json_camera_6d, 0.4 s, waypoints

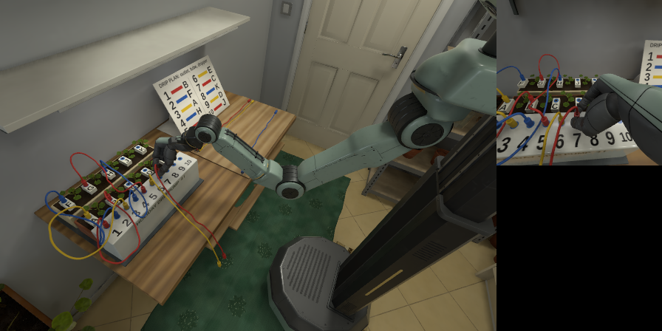R -315 15 845, -44 84 33, -67 -55 50, 1, tips 20 41 148, 22 69 150, 8 54 76, -13 52 67. Base. Camera 1613, 9 -69 -72
{"arm": {"position": [-0.315, 0.015, 0.845], "rotation": [-0.601, 0.003, -0.800, -0.670, -0.548, 0.501], "gripper": 0.001, "thumb": [0.020, 0.041, 0.148], "index": [0.022, 0.069, 0.150], "middle": [0.008, 0.054, 0.076], "ring": [-0.013, 0.052, 0.067]}, "base": [0.000, 0.000, 0.000]}

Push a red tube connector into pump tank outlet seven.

{"arm": {"position": [-0.317, 0.019, 0.849], "rotation": [-0.601, 0.003, -0.800, -0.670, -0.548, 0.501], "gripper": 0.000, "thumb": [0.022, 0.054, 0.144], "index": [0.024, 0.055, 0.145], "middle": [0.008, 0.054, 0.076], "ring": [-0.013, 0.052, 0.067]}, "base": [0.000, 0.000, 0.000]}
